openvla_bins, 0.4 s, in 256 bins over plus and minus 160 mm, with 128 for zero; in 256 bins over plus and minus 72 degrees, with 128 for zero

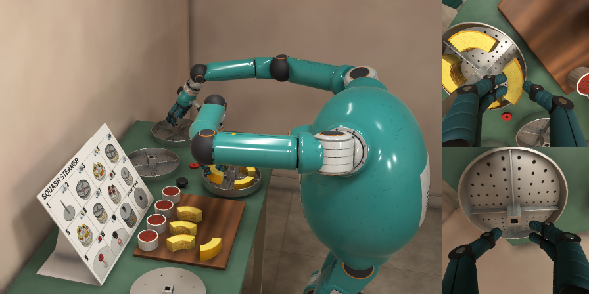R -171 -112 2270, -40 66 63, -52 40 -75, 46, tips 0 -32 145, 12 31 147, -12 31 147. L -23 73 1933, -2 86 50, -84 26 -48, 24, tips 0 20 145, 12 -22 146, -12 -20 146. Base. Camera 1097, 2 -87 -49

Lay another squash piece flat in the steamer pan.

128 128 128 128 128 128 92 128 128 128 128 128 128 128 128 128 130 141 139 126 129 127 20 128 128 128 128 128 128 128 128 128 128 128 128
